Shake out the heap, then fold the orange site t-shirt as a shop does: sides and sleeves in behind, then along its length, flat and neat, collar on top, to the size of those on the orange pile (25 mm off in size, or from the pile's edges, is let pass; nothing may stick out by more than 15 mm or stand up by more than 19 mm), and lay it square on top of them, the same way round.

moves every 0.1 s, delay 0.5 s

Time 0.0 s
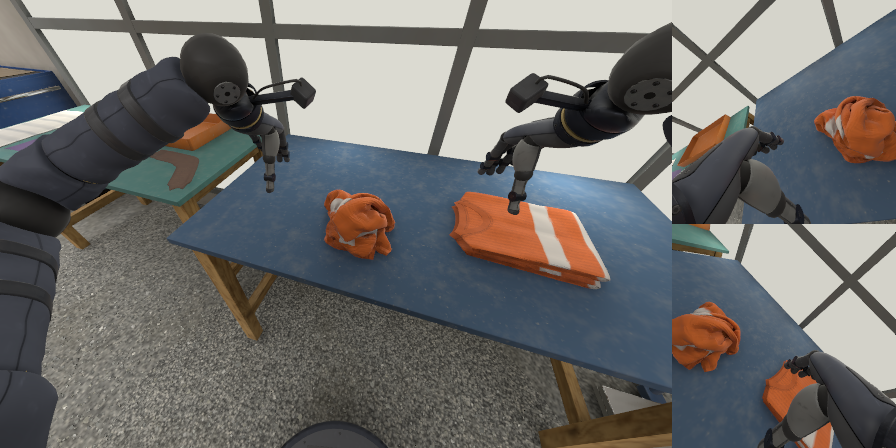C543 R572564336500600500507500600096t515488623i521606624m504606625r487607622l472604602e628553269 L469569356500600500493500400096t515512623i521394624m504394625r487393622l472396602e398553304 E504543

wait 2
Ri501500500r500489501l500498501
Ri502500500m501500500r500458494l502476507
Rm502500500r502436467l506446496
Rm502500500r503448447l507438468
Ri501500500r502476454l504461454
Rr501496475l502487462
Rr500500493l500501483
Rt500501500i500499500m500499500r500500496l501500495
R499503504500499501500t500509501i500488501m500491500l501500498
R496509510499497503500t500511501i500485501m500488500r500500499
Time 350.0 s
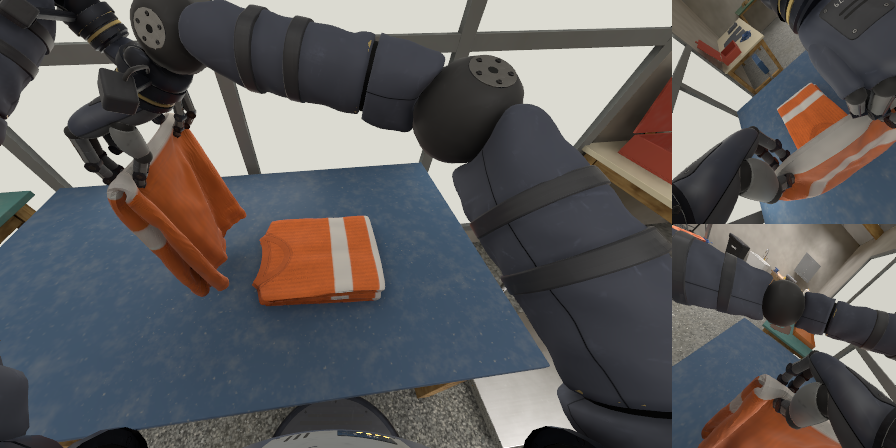C548 R422560320480598498403480490003t516538623i525557625m503556625r490543556l478542551e531530307 L418560361479598498403479490003t515461624i524442626m501444624r490457556l478458551e392542294 E500548

R502513500 L502513500
R502514500 L502515500
R503514500 L502515500
R505513500e509502502 L505513500
R509512501500501501500 L509511501500500501500
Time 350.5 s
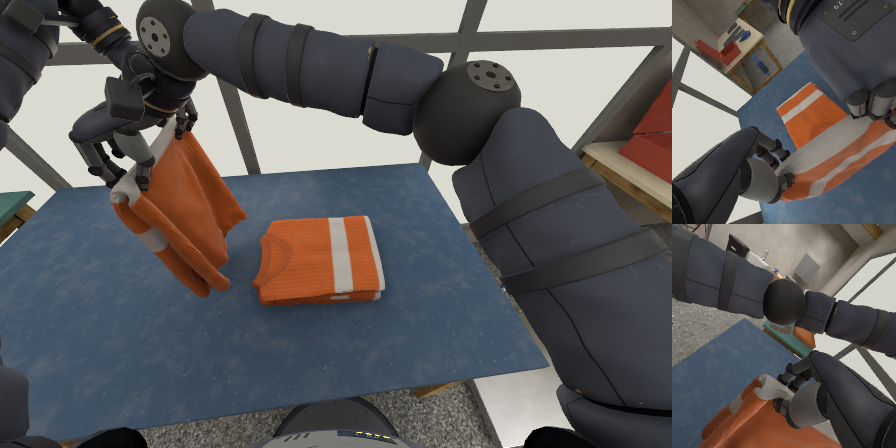C548 R422563320479598498403479490003t516538623i525557625m503556625r490543556l478542551e532532308 L418562361479598498403479491003t515461624i524442626m501444624r490457556l478458551e391543294 E500548

R511511501 L511511501
R512511501500500501500 L512511501500500501500
R511510501 L511510501
R511510501500500501500 L511510501500500501500
R512509501 L512508501
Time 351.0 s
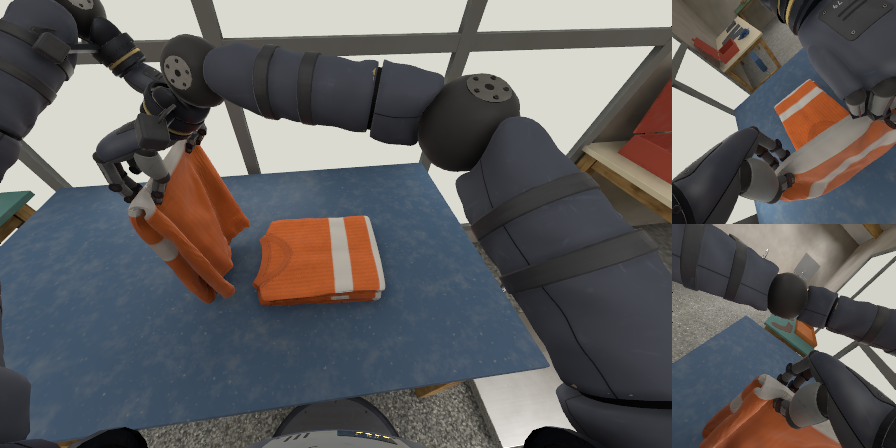C548 R425570320478598498403478491003t516538623i525557625m503556625r490543556l478542551e536534310 L421570361479598498403479490003t515461624i524442626m501444624r490457556l478458551e390548294 E500548

R514507501 L514507501e503500503
R514506501499500501500 L515506501500500501500
R513506501 L514505501
R511505501 L511505501
R508503501 L507504501
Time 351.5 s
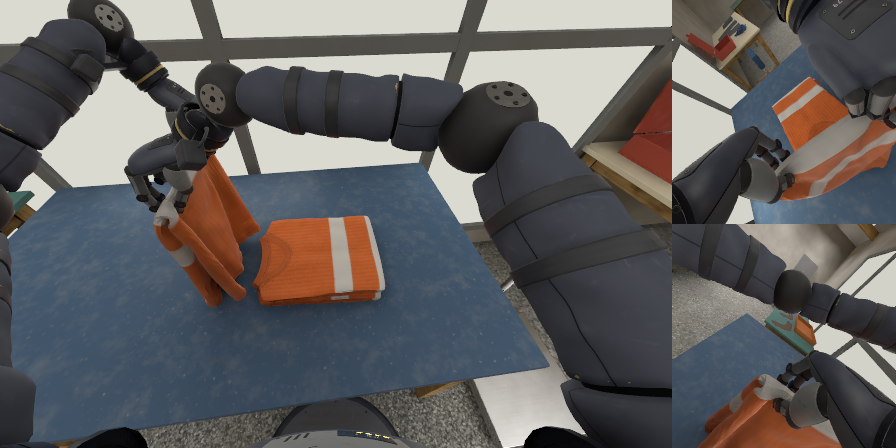C548 R431576321477597498403477491003t516538623i525557625m503556625r490543556l478542551e543537312 L427576362477597498403477490003t515461624i524442626m502444624r490457556l478458551e391550295 E500548

R504502500 L504502500
hold
hold
hold
hold
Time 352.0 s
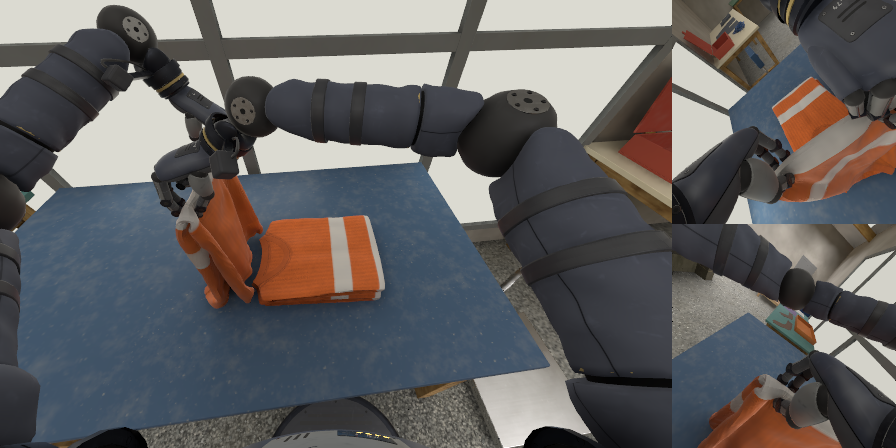C548 R437579321476597497403476491003t516538623i525557625m503556625r490543556l478542551e549539313 L433579363476597498403476490003t515461624i524442626m502444624r490457556l478458551e392551296 E500548

hold
hold
hold
R500499499500500501500
L500499500500500501500
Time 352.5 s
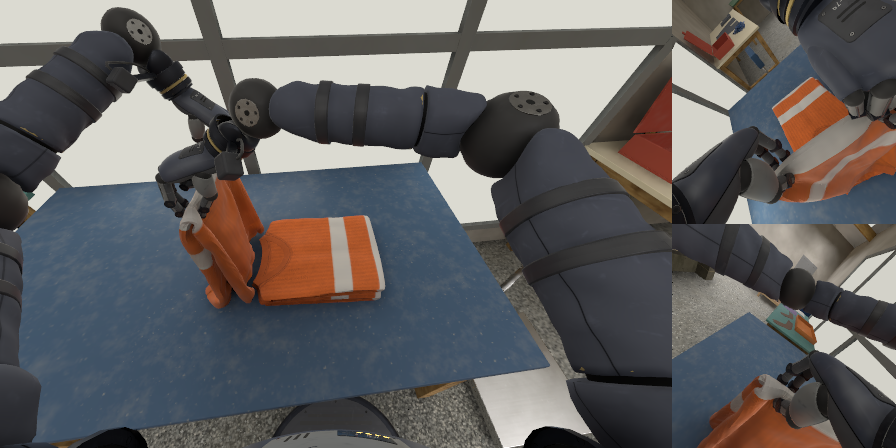C548 R437579321476597497403476491003t516538623i525557625m503556625r490543556l478542551e550539313 L433579363476597498403476490003t515461624i524442626m502444624r490457556l478458551e392551296 E500548

hold
hold
hold
R500500500
hold
hold
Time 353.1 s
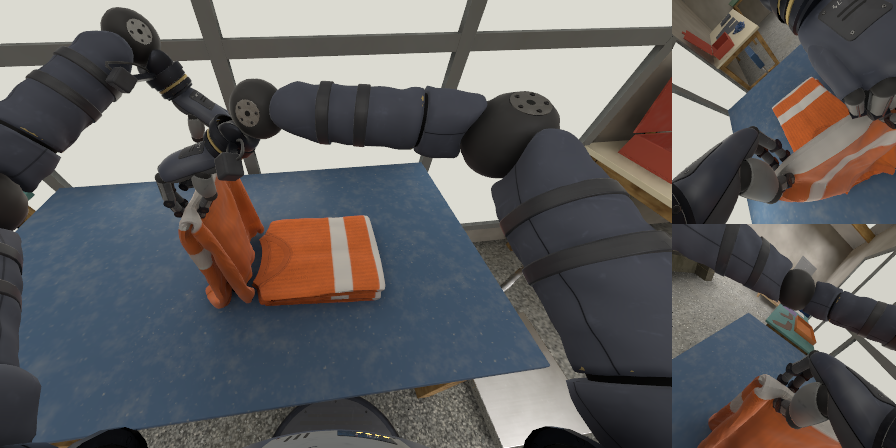C548 R437579321475597497404475491003t516538623i525557625m503556625r490543556l478542551e550539313 L433579363476597498403476490003t515461624i524442626m502444624r490457556l478458551e393551297 E500548

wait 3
R503497500 L503498500
R507495501501499501500 L507495501
R512492501e511495500 L512492501500500501500
R515491501e515493499 L515491501500500502500
R516491502500500501500 L516491501500500502500
R516493501500500502500 L516492502
R516495502500500502500 L516495502500500502500
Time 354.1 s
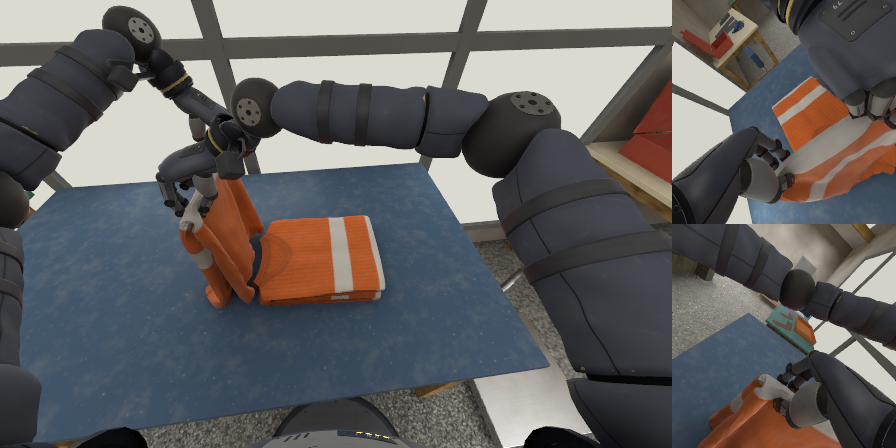C548 R439578322475597497404475491003t516538623i525557625m503556625r490543556l478542551e552539313 L435578363476597498403476491003t515461624i524442626m502445624r490457556l478458551e394550297 E500548

R517497502 L517496502
R518497502500500501500 L518497502500500502500
R518497502500500502500 L517497502
R517499502499499502500 L518499501500500502500
R517501502499499502500e518505498 L518500502500500502500
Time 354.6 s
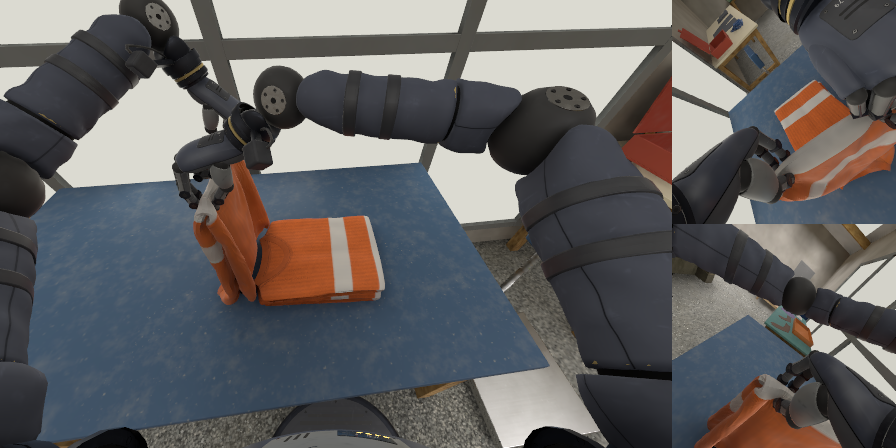C548 R446574323472596498404472490003t516538623i525557625m503556625r490543556l478542551e560538313 L442574364473596497404473491003t515461624i524442626m502445624r490457556l478458551e399548301 E500548

R517503502500500502500 L517502502500500502500
R518503502500500502500 L517503502500500502500e512496506
R518503501499500502500 L518503502500500502500e512496505
R517503501500500502500 L517503502500500502500e512497505
R514502502500500502500 L514503501
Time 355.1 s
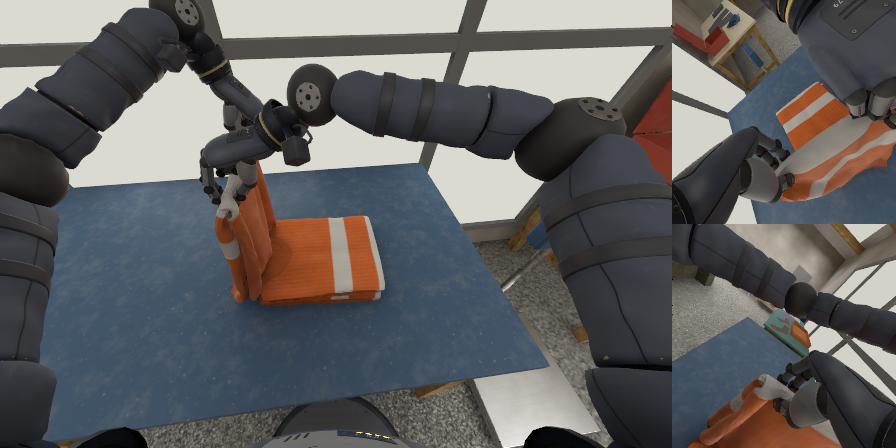C548 R457574324469595497405469490003t516538623i525557625m503556625r490543556l478542551e570541313 L453573365469595497405469491003t515461624i524442626m502445624r490457556l478458551e406546304 E500548

R509502501 L510502500500500501500
R504501500 L504501500
hold
hold
hold
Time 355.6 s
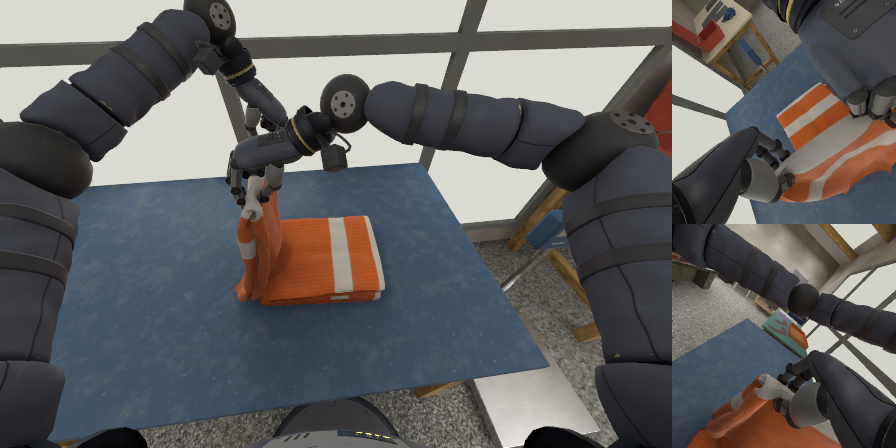C548 R464575325466594497407466490003t516538623i525557625m503556625r490543556l478542551e579545311 L460575366466594497406466491003t516461624i524442626m502445624r490457556l478458551e412545307 E500548

hold
hold
hold
hold
hold
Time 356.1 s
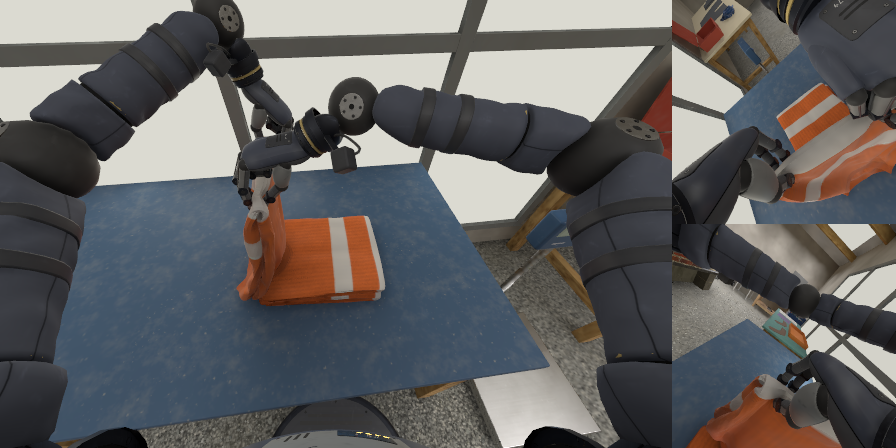C548 R466576325466594497407466490003t516538623i525557625m503556625r490543556l478542551e581545311 L462576366465594497407465491003t516461624i524442626m502445624r490457556l478458551e413545308 E500548

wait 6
R505501500500500501500 L504500500
R509502501 L509502501499500501500
R514503501500500501500 L515504502
R518504502499500501500 L518504502500500501500
R519505502499501502500 L519505502500500501500
R518505502 L518505502500500502500
R518506502500500501500 L518505502
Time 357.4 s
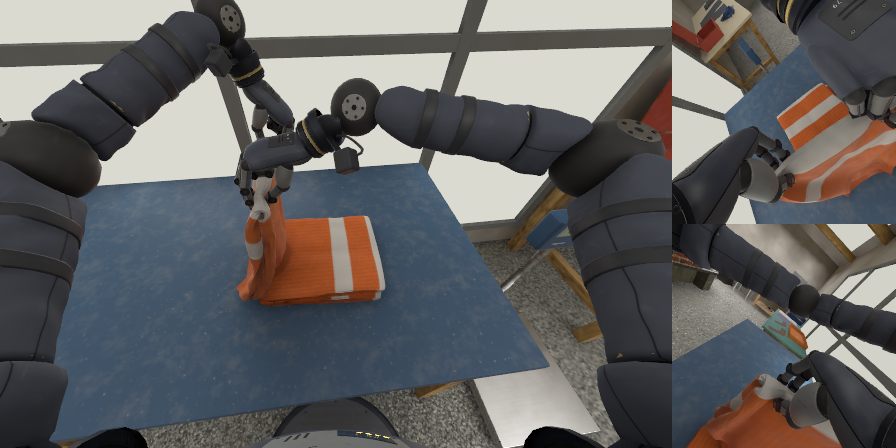C548 R468576326465594497407465490003t516538623i525557625m503556625r490543556l478542551e583546311 L463576367465594496407465491003t516461624i524442626m502445624r490457556l478458551e415545308 E500548

R518506502500500502500 L518506502500500501500
R517508501e517508492 L517508502500499501500
R517509502500500502500e516508492 L517509502500500502500
R516510502 L517509501500500502500
R516510501499500502500 L517509501500500502500
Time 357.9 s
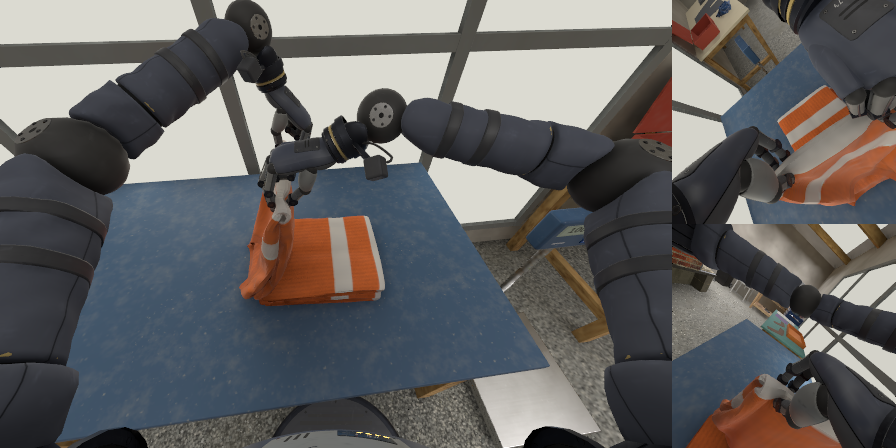C548 R477579327463593497408463491003t516538623i525557625m503556625r490543556l478542551e591552308 L473579368463593496408463491003t516461624i524442626m502445624r490457556l478458551e422546311 E500548

R517510501 L516510502
R516509502500500502500i495483493 L516509502500500501500
R513507502 L513507501500500502500
R509505501i496483493 L509505501m504514493
R504502500 L504502500
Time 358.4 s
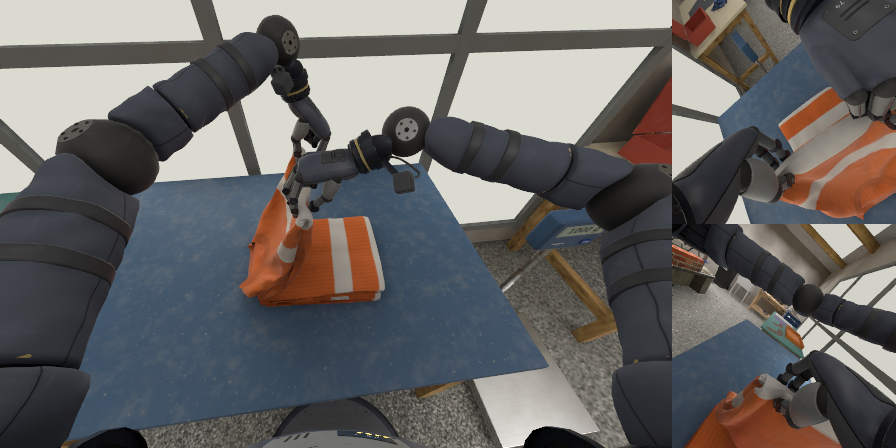C548 R486585328460591496409459492003t516538623i525557625m503556625r490543556l478542551e599558304 L482584369460591495409460491003t516461624i524443626m502445624r490457556l478458551e430547313 E500548

Ri498482492 L501501500
Rt504531485 Lt502468484i496518493
hold
hold
Lt502467484m495515493
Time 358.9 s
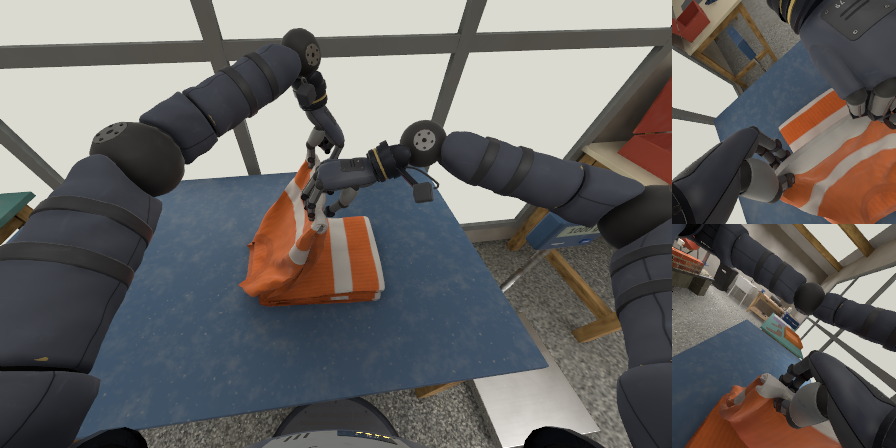C548 R492588329458591496410458491003t515538623i523558626m503556625r490543556l478542551e604562300 L488588370458591495410458491003t518462624i525443625m510445624r490457556l478458551e436548314 E500548

hold
Lm497515492
hold
hold
hold
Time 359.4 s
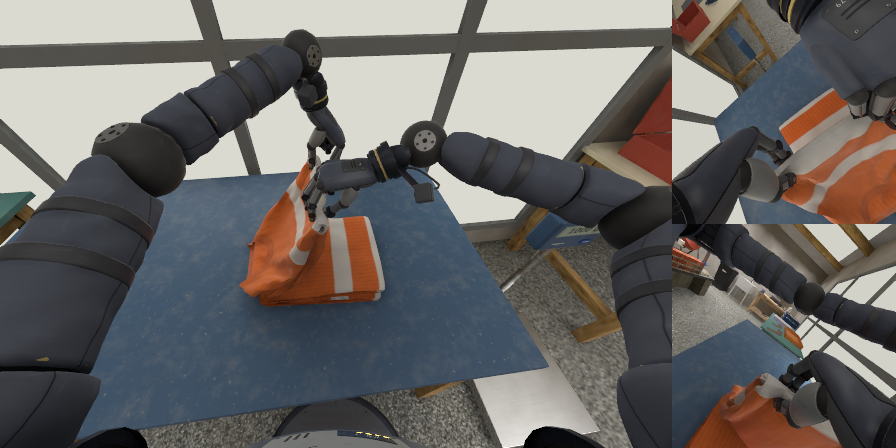C548 R492588329458591496410458492003t515539623i522558626m503556625r490543556l478542551e604562300 L488588370458591495410458491003t517462624i526444626m504445625r490457556l478458551e437549314 E500548

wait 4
L499499499
R499500500500499501500 L497499499 B500500498
R498500499 L497499500500499500500 B500500496
R498500499 L498500500 B500500493
R497499500 L497500499500499500500 B500500491
R496499500500499500500 L495500499500499500500 B500500489
R494500499500498500500 L492499499500498500500 B500500487
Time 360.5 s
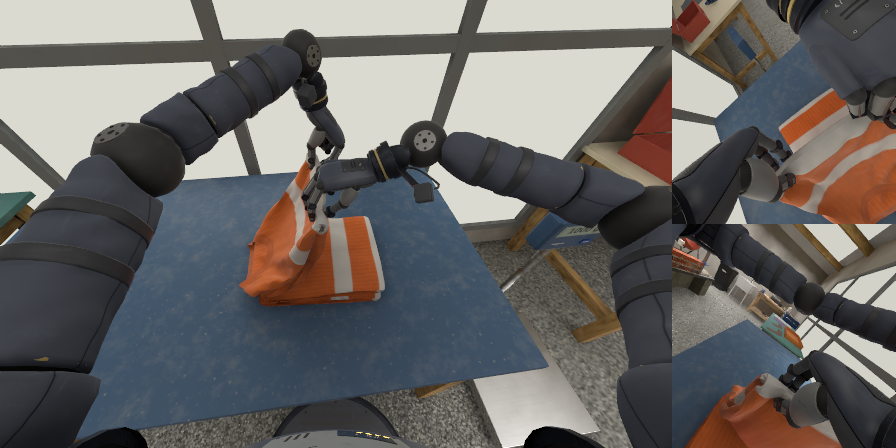C548 R491588329458590496410457491003t515539623i522558626m503556625r490543556l478542551e604562301 L487588370458591495410458491002t517462624i526444626m501446624r490457556l478458551e436549314 E500548

R492500499500498500500 L489499499500498500500 B500500485
R491500499500498500500 L487500499500498500500 B500500484
R489499498500497500500 L485500498500497500500 B500500482
R488499498500497500500e490497507 L483499497500497500500e482498496 B500500480
R487500498500497500500 L482499497500497500500 B500500479
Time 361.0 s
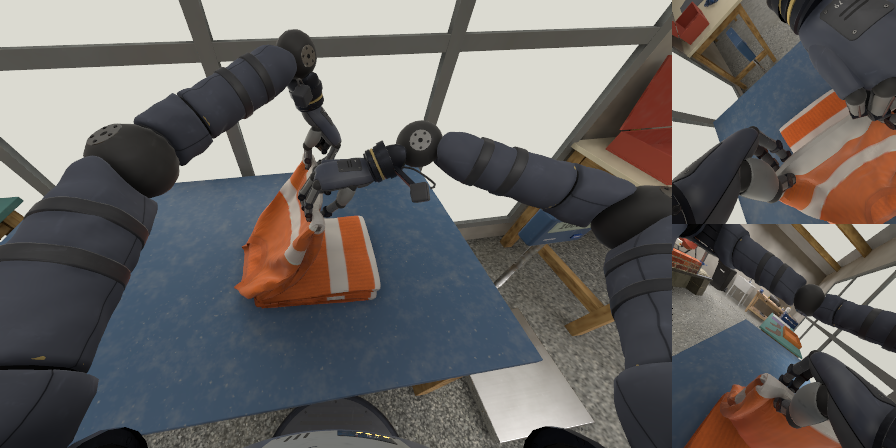C548 R489588328457590495410457489003t515539623i522558626m503556625r490543556l478542551e602563302 L485588369458591494410458489002t517462624i526444626m501446624r490457556l478458551e433549314 E500548

R486500498500496500500 L481499497500496500500 B500500479
R484499497500496500500 L479499496500496500500 B500500478
R484499497500496500500 L478500496500496500500 B500500477
R483500497500496500500 L477500496500496500500 B500500476
R483500496500496500500 L477499495500495500500 B500500476
